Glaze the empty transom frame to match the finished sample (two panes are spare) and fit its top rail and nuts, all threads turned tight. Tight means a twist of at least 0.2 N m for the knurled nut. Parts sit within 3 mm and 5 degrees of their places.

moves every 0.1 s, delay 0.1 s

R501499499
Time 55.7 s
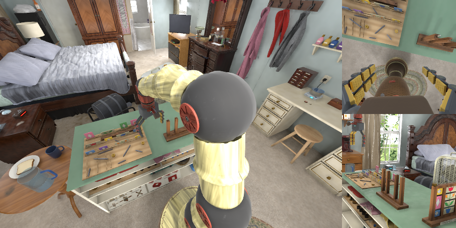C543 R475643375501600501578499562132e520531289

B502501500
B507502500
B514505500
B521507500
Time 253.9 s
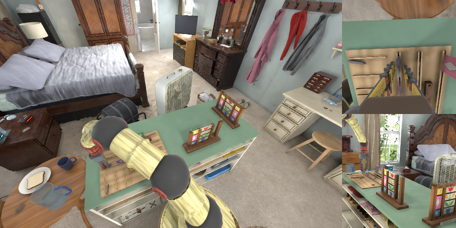C543 R388721357500600502460499592024e456581316

hold
R501498500
hold
hold
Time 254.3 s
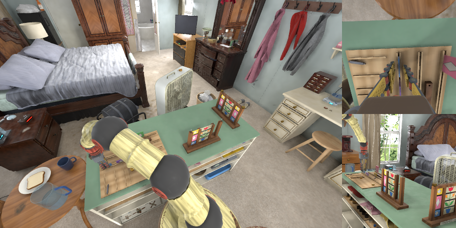C543 R388722357500600502460499592023e456581316

hold
hold
hold
hold
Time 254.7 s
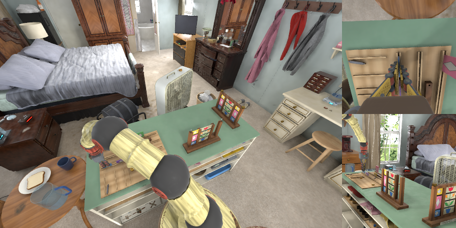C543 R388721357500600502460499592004e456581316

hold
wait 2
R502493500
R502487500
R502477500
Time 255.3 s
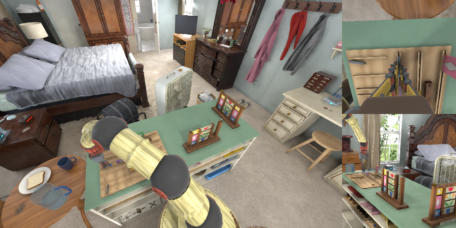C543 R388721357500600502460499592003e456581315

R505470500
R512465502
R520464505
R530467509499500501500
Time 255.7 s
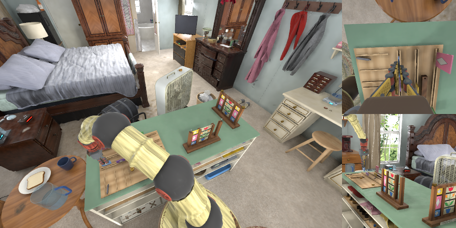C543 R390710358500600502460498592003e461573314

R538473512
R546479514
R550482515499500500500
R552483516
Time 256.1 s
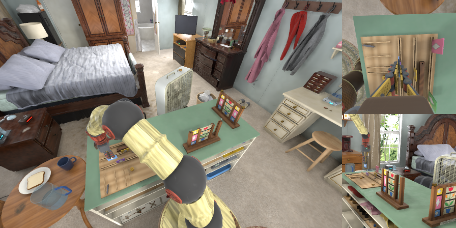C543 R405698363498600501460498592003e473563313

R553484516499500500500
R553484516
R553484516500500500500
R553484517500500500500
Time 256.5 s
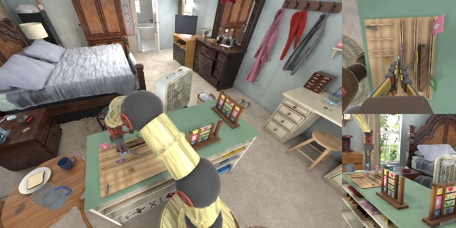C543 R426692369497600500460499592003e487554313

R553485516500500500500
R553484516499500500500
R553484516499500500500
R553484517
